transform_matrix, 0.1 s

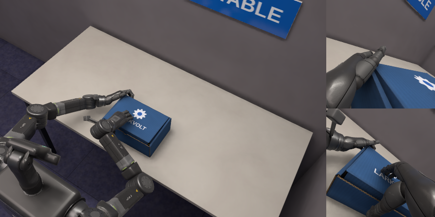R 530 55 928, 25 1 -97, 97 4 25, 96, tips 15 -11 123, 21 105 124, 4 106 125, -12 104 122, -28 103 103. L 692 108 881, 16 -93 -34, -96 -6 -27, 0, tips 65 -96 80, 23 -80 105, 4 -84 111, -13 -78 106, -31 -68 91. Base. Camera -141 -565 2297, 52 29 -81, 54 -84 4
right matrix: -0.037 0.968 0.247 0.530 0.999 0.035 0.011 0.055 0.002 0.248 -0.969 0.928; gripper: 0.096; thumb: 0.015 -0.011 0.123; index: 0.021 0.105 0.124; middle: 0.004 0.106 0.125; ring: -0.012 0.104 0.122; little: -0.028 0.103 0.103
left matrix: -0.227 -0.961 0.156 0.692 -0.371 -0.062 -0.926 0.108 0.900 -0.268 -0.343 0.881; gripper: 0.000; thumb: 0.065 -0.096 0.080; index: 0.023 -0.080 0.105; middle: 0.004 -0.084 0.111; ring: -0.013 -0.078 0.106; little: -0.031 -0.068 0.091
base: 0.000 0.000 0.000

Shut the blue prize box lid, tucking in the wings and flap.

right matrix: -0.037 0.969 0.245 0.531 0.999 0.036 0.007 0.055 -0.002 0.245 -0.970 0.922; gripper: 0.095; index: 0.021 0.104 0.124; middle: 0.005 0.106 0.125
left matrix: -0.226 -0.961 0.156 0.692 -0.371 -0.063 -0.927 0.108 0.901 -0.268 -0.342 0.881; ring: -0.013 -0.078 0.105
